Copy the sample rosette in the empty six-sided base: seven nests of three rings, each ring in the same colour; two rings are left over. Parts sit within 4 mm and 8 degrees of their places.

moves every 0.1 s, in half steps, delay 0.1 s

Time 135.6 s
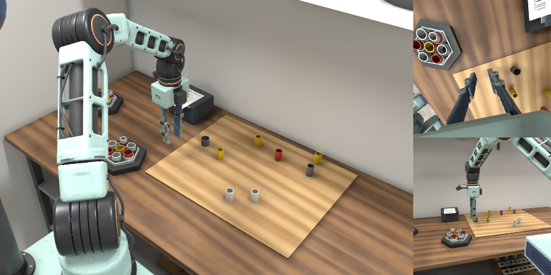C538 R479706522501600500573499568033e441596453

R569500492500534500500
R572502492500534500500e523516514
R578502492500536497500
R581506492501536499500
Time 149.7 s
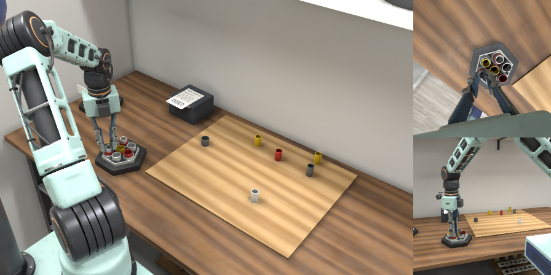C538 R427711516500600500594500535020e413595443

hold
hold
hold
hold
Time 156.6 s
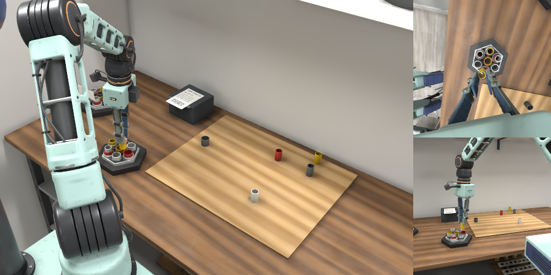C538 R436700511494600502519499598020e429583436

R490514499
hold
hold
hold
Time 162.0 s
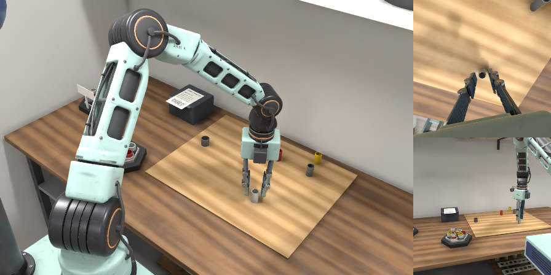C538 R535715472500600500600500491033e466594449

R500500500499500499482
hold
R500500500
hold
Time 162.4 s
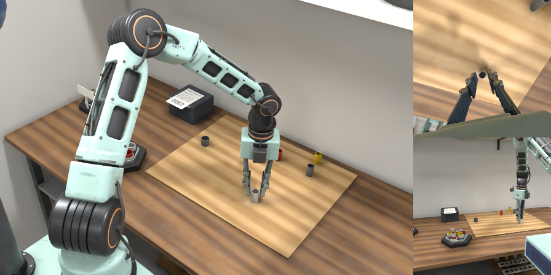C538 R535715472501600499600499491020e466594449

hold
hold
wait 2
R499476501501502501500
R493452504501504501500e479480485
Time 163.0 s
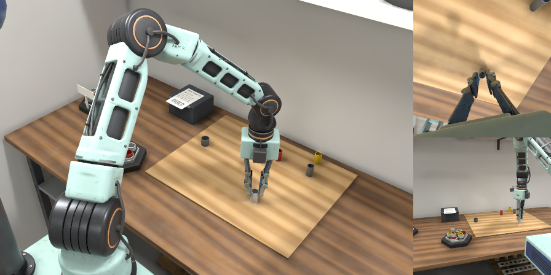C538 R535713472501600500600499490020e466593448

R470434513500508500500e457472481
R445432525499510499500e442468477
R421446535499514499500e433470477
R409468539499516501500e433480482
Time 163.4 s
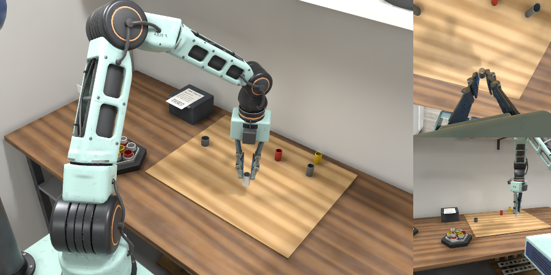C538 R524699477502600500598498483020e454586443

R403486542499518501500e436488488
R399494544499518501500e438492489
R399498544501518501500e439496491
R400500542501520501500
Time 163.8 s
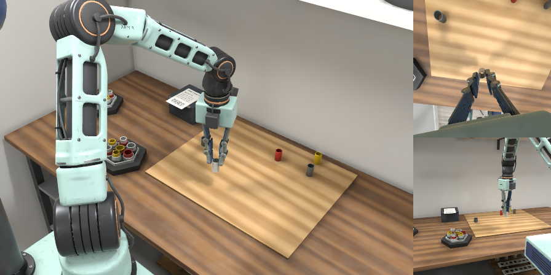C538 R502697486502600500595499469020e440585440

R399500544499520501500
R397500545499520501500
R397500545501520501500e445510496
R399500544501520501500
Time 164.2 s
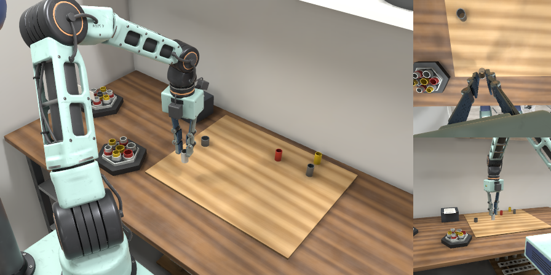C538 R480697496501600500589499455020e427586439

R399502544501520501500
R402502544501518501500
R399502544500516500500e449522501
R403506542500514500500e449526503
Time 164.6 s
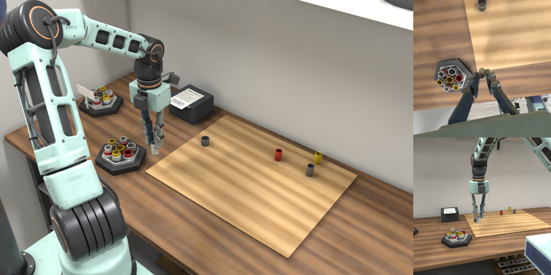C538 R458697506501600500582499443020e416589438

R416510535500512503500e459524505
R431512531500510503500
R452516520501506501500
R476520510
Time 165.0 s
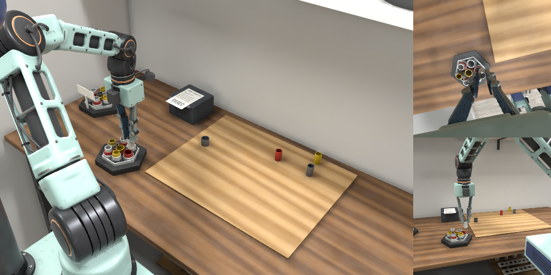C538 R443700513501600500578499437020e408595440

R493514504501502501500
hold
R500500500
hold
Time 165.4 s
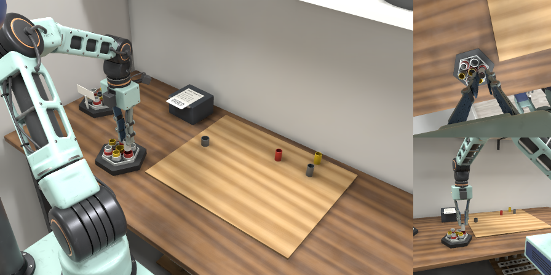C538 R442702513500600501577500436020e408595441

hold
R500504500
R500510500
R500512500
R500510500
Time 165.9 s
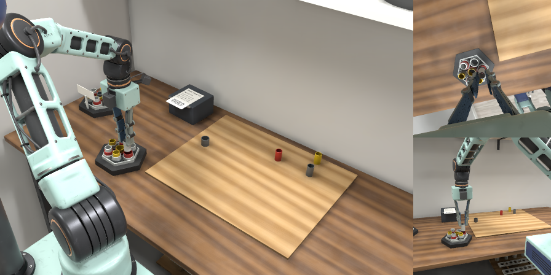C538 R442703513501600501577500437020e408596441

R500510500
R500512500
R500518500
R500524500
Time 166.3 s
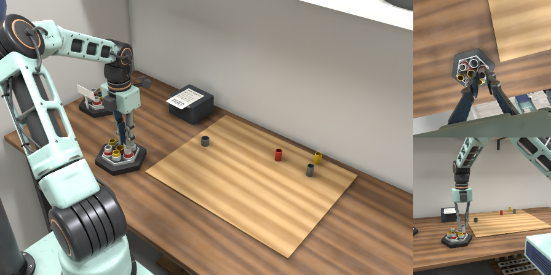C538 R442706513501600501577500437020e408597442

R500526500
R500522500
R501512499
R501504499
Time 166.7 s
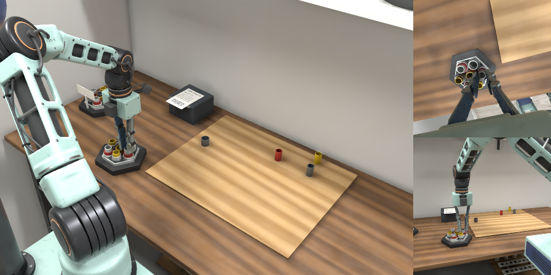C538 R442711513501600500577500437020e408599444

hold
hold
R500500500500500500513
hold
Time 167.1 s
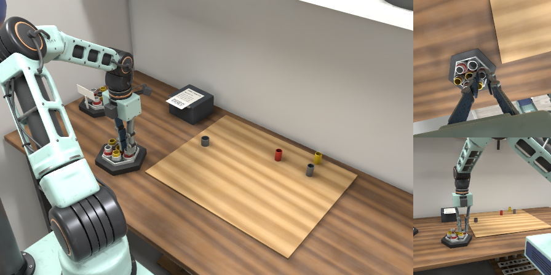C538 R442711513501600501577500437020e408599444

hold
hold
hold
hold
R508484500
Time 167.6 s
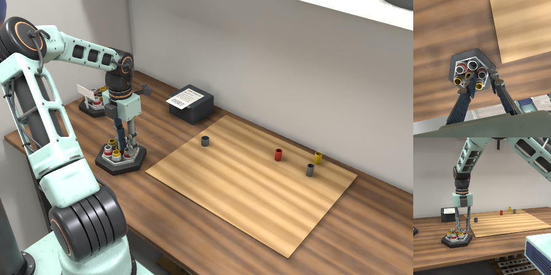C538 R442711513501600501577500437033e408599444

R523470500
R554474499501500499500e520492503
R583486500501502499500e528498514
R600494500503502497500
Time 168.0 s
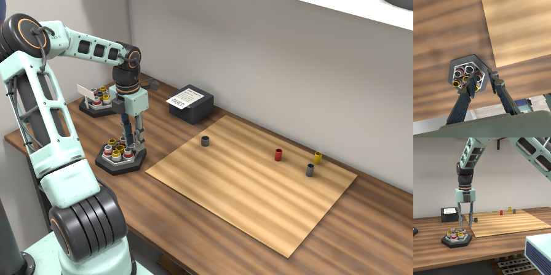C538 R453706513501600501577500436033e412597444

R605496502503502497500
R605498502503502497500
R605500502503504497500
R605500502504504496500
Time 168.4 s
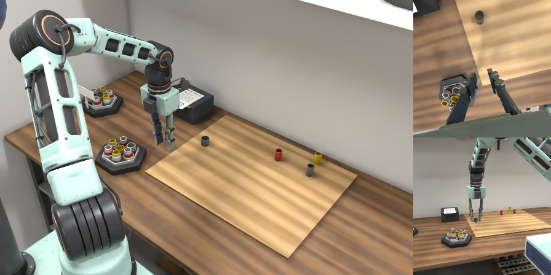C538 R476706513503600503576500435033e423597450

R603500500504502496500e544510524
R605500499504502496500e546514525
R603500503504504496500
R603500503506504494500
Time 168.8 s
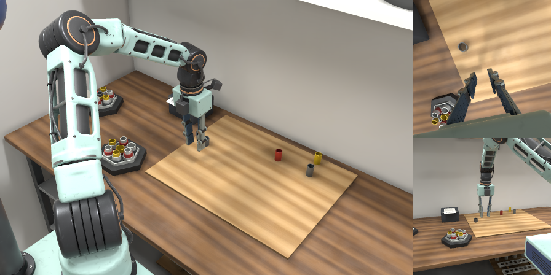C538 R498705513506600506574500433033e434600455

R606500500506504494500
R603500500504504496500
R603500500504504496500
R606500500506504494500e560526516
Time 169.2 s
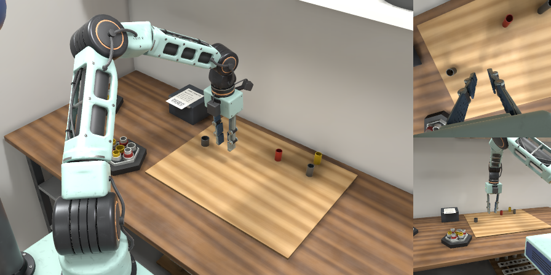C538 R521706513509599508572499431033e449604459

R605498502506502494500e561528515
R605500502506502494500e567530512
R605500502504504496500
R603500500504504496500
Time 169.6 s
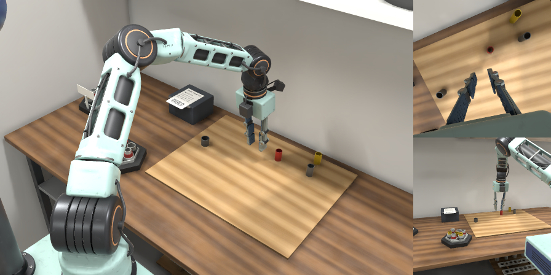C538 R544705513512599511571499429033e463611462

R606500500506502494500
R606502500506502494500
R606502500504504496500
R602506502504504496500
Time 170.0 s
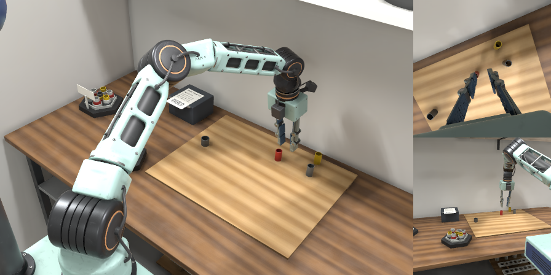C538 R567705513515598513569499428033e481620461

R599512502504502496500
R581522500
R559532499504502499500
R531534502
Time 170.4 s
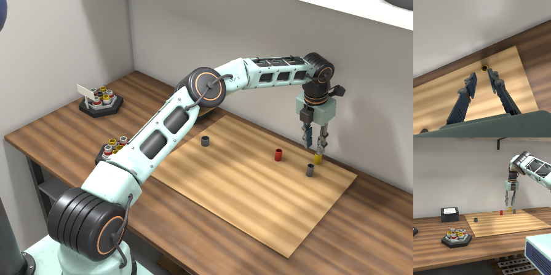C538 R585710512517598514568499427033e499633456

R510528504503500497500
R500516503
hold
hold
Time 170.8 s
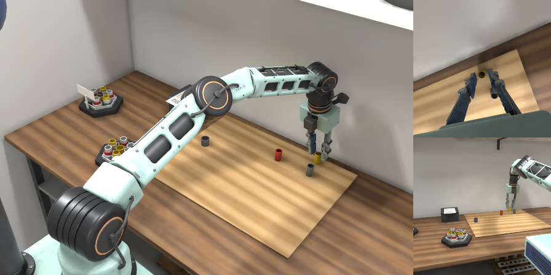C538 R586714512518597515568499427033e499635456

hold
R500500500500500500483
R500500500
hold
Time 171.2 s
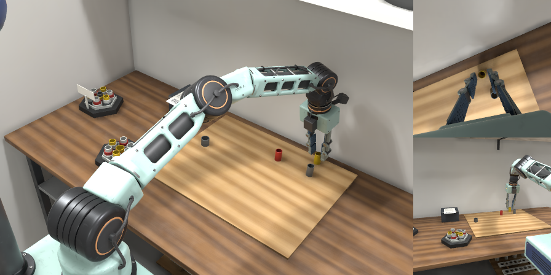C538 R586714513518597515568499427024e499635456

hold
hold
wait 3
R499478501500498500500
R493454501500496500500
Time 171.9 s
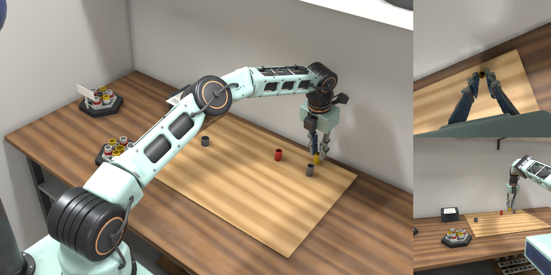C538 R586714513518597515568499427020e499634456

R470434502500490500500e470454507
R446434503500484500500e445438516
R421446507499482501500e425426511
R405466505499480501500e418428509
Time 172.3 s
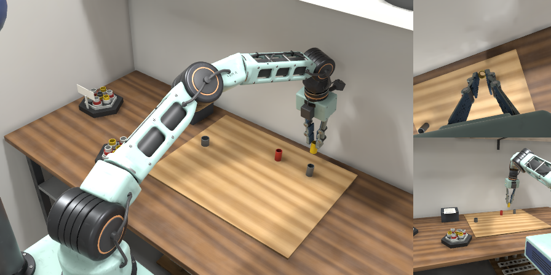C538 R578700513517597517574499433020e488621458

R398482504497478500500
R394490505497476500500
R393498504499476501500
R395500504499476501500
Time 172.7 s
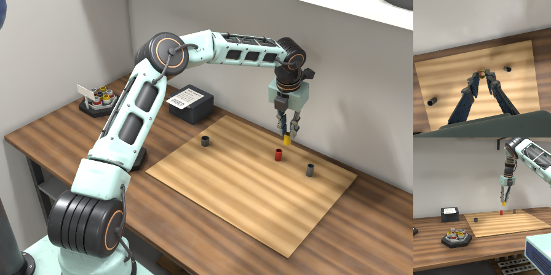C538 R555697515514597520585499447020e470607458

R395500504499474501500
R394500505499472501500e440462484
R393500507499472501500
R394500505499472501500
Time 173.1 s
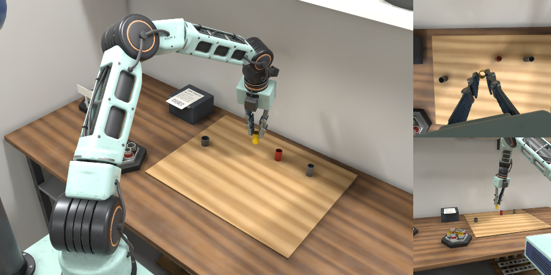C538 R532697516510597522594499465020e456597454

R395500504499472501500
R394500505499472501500
R391500506499470501500e453476477
R395500504499472501500
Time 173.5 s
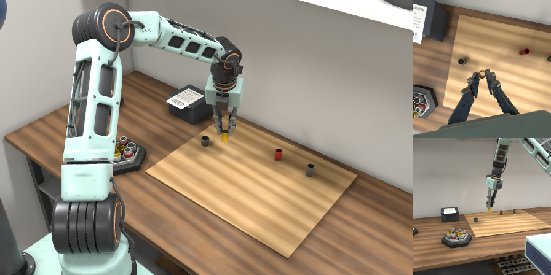C538 R509697517505597523599499485020e446590448

R394500505500472500500
R395500504500472500500
R393500504499474501500
R394500505499476501500
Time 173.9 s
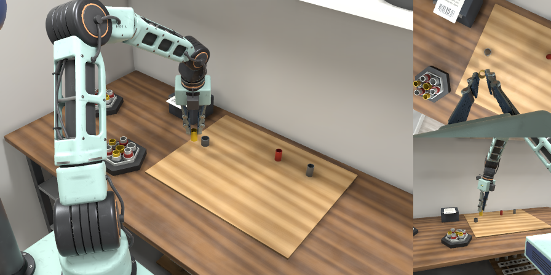C538 R486697519500597523600499506020e438586442

R394500505499476501500e463490481
R397500505500476500500e463494481
R398504504500478500500e467494482
R398506504499480501500e470496485
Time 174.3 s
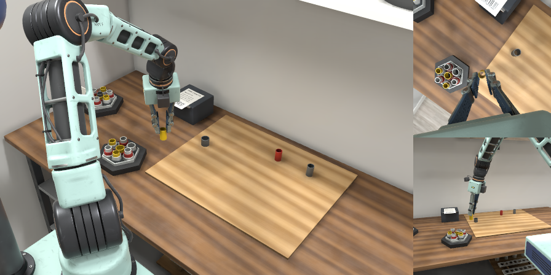C538 R463697520496597522597498524020e430584437

R411508502499484501500e473500490
R428512502500488503500e476502493
R453516502501492501500e486504500
R476518502
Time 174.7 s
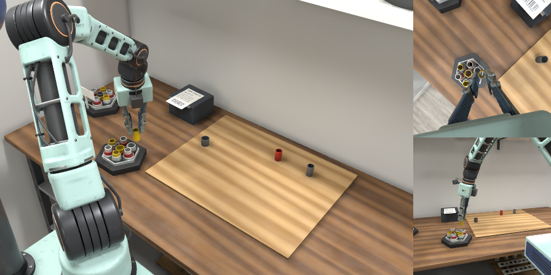C538 R446699521493597522594499535020e425584436

R492514500
hold
hold
hold
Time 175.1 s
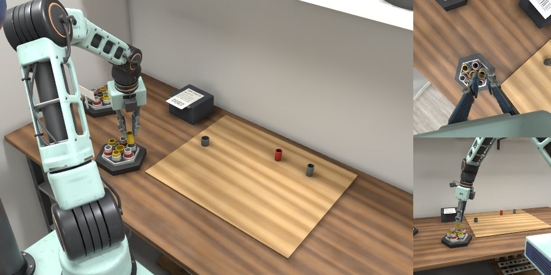C538 R444702521493597522594499535020e425585437

R501506499
R501510499
R500512500
R500510500
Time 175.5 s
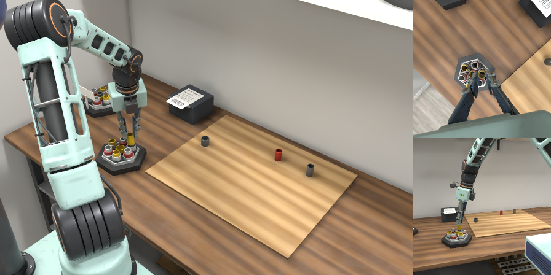C538 R444703521493597522594499535020e425585437

R500510500
R500512500
R500518500
R500522500
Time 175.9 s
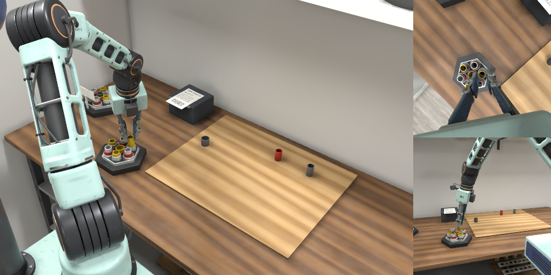C538 R444706521493597522594499535020e425586439

R500524500
R500524500
R500516500
hold
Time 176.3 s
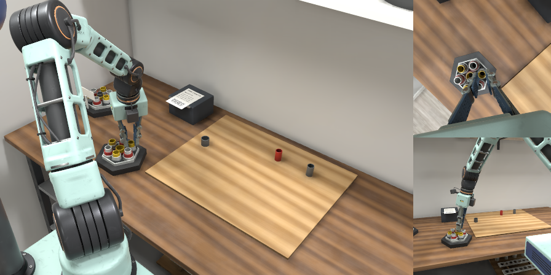C538 R444711521493597522594499535020e425588441

hold
R499500499500500500513
hold
R500500500
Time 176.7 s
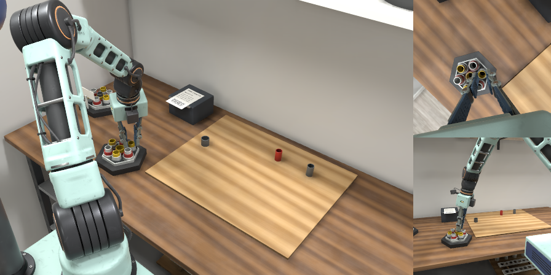C538 R444711521493597522594499535032e425588441

hold
hold
hold
R510484498499502499500
R524470495499504499500
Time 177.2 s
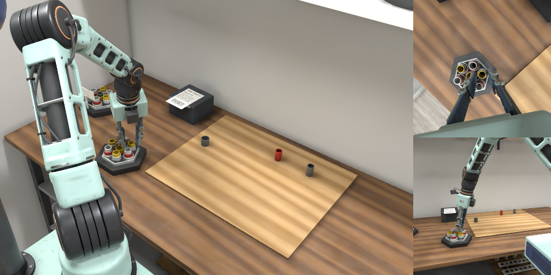C538 R444711521493597522594499535033e425588441

R555472492500510500500
R585488488497516500500e524496504
R603494486497520500500e527502512
R602498485497522500500
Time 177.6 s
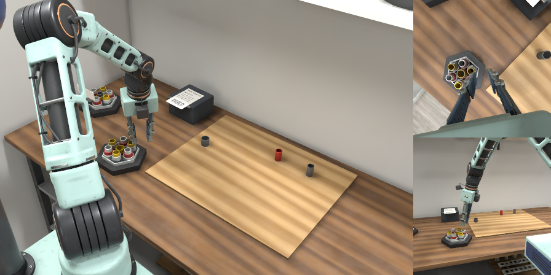C538 R458706518495598521596499527033e430586441

R606500483496526499500
R606500486496528499500
R609500486496528499500
R607500485497530500500e531518525
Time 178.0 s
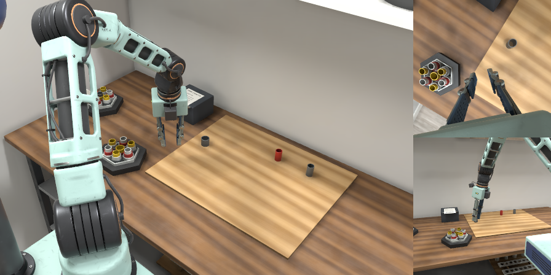C538 R481706515499598519600499507033e438588445

R604500485496530499500e529522528
R604500485496532499500e534524528
R604500485496532499500e539526529
R604500485497532500500e541530529
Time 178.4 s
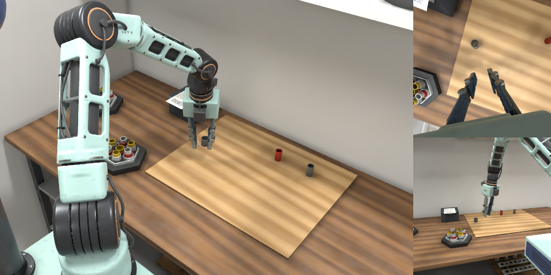C538 R504706511503599515599499484033e445593451

R604500485497532500500
R607500485497532500500
R607500485497532500500
R604502485496530501500
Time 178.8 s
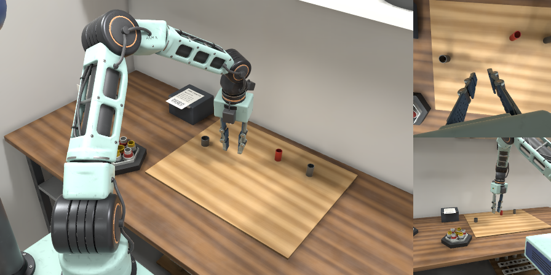C538 R527705507506599512592499461033e457601457

R604502485496530501500e564546520
R603500483497528500500e565548516
R606500483499528501500e572550509
R604502485499526501500
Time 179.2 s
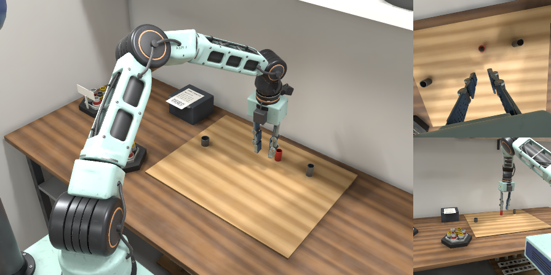C538 R550705503506600507581499441033e473612460

R604506485500524500500
R600512486500522500500
R586520486500518500500
R564528492500512500500
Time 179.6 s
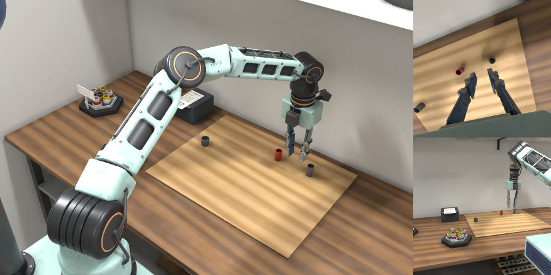C538 R572707500506600504569499428033e492625458

R534530497501506499500
R511528500501502499500
R501516501
hold
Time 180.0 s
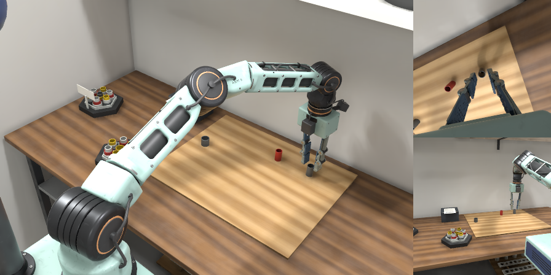C538 R578713499506600504566499425033e497630457

hold
hold
R500500500500500500483
hold
hold
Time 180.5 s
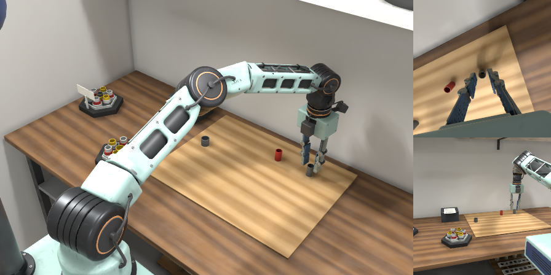C538 R578714499506600504566499425030e496630457

hold
hold
hold
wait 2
R499478501
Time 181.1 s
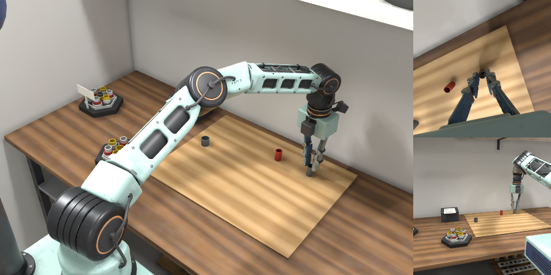C538 R578714499506600504566499425020e496630457

R493454501500498500500
R470436505500494500500e468460505
R445434508500492500500
R420444514500490500500
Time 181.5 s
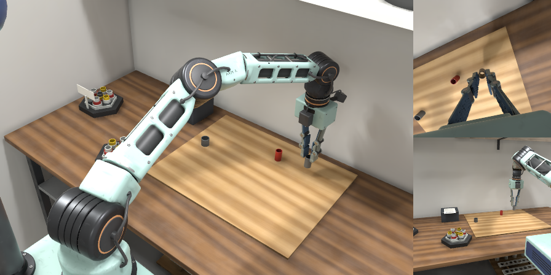C538 R572702500506600505569499428020e489621457

R404462512499488501500
R398482513497486500500
R394492514497486500500e412454504
R391498514499486501500e415462501
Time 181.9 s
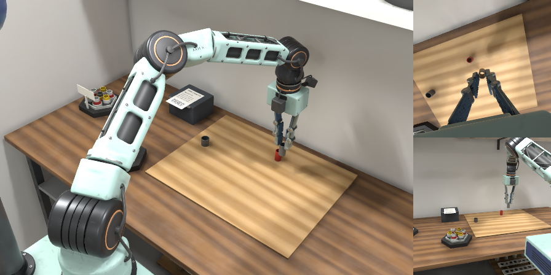C538 R550696503506600506576499435020e470608459

R394500514499486501500
R395500513499484501500
R393500513499484501500
R393500513499484501500
